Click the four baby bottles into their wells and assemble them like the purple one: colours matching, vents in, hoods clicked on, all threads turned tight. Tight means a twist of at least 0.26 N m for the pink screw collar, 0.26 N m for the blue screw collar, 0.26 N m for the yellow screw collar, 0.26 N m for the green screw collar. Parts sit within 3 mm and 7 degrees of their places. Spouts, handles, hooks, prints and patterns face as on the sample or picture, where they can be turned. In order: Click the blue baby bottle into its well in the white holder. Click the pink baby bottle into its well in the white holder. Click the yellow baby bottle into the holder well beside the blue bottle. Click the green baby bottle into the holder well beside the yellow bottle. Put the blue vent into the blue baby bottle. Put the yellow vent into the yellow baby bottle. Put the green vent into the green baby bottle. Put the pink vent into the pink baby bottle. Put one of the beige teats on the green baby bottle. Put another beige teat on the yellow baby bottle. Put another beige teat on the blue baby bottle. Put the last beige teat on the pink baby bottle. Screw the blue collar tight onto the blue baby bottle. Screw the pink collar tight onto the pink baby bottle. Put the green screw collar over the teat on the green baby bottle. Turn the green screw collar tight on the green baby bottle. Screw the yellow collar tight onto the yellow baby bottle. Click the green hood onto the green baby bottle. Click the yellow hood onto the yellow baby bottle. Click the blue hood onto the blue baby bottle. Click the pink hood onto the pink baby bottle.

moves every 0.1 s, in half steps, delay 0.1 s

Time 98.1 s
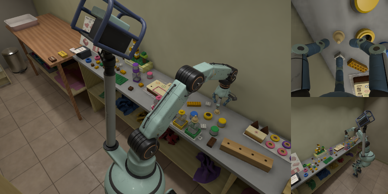C542 R611737482500600500400500500049t500467647i528516647m472516647e546645433

R500506500
hold
hold
R500512500t500505500i496498500m504498500
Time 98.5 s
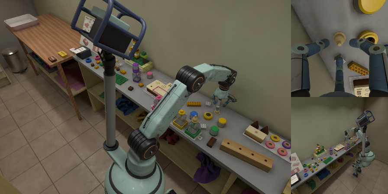C542 R611740482500600500400500499049t500467647i528516647m472516647e546646433

R502528501
R502542501t500505500i496498500m504498500
R500548500t500505500i496498500m504497500
R500542500t500505500i496498500m504497500
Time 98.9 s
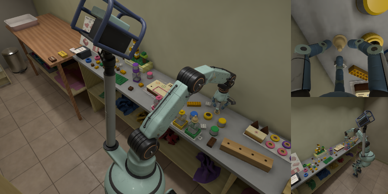C542 R611747482500600500400500499040t500473647i524514647m476514647e547648434

R500528500t500505500i496497500m504497500
R500514500t500505500i496497500m504498500
R500504500t500505500i496497500m504498500
Rt500505500i496498500m504498500
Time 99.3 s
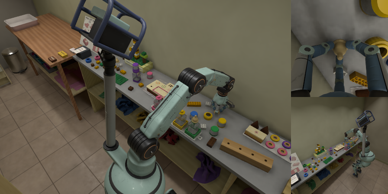C542 R611752482500600500400500499030t500478647i520512647m480511647e549650435

Rt500501499i498499499m502499499
Rt500500499
hold
R500498500
R500484500
R496466499i499500500m501500500
